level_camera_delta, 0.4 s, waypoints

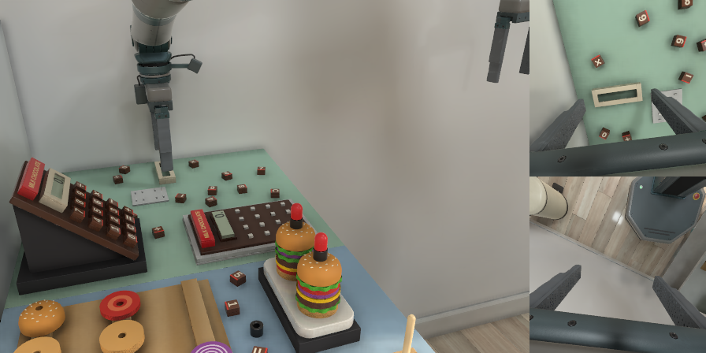R 573 259 1114, 0 100 0, -81 0 -58, 128. L -227 409 983, 0 100 0, 30 0 -95, 117. Base. Camera 460, 0 43 90, 100 0 0

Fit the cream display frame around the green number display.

R500501500500500500500 L499505501500500500492 B500500500
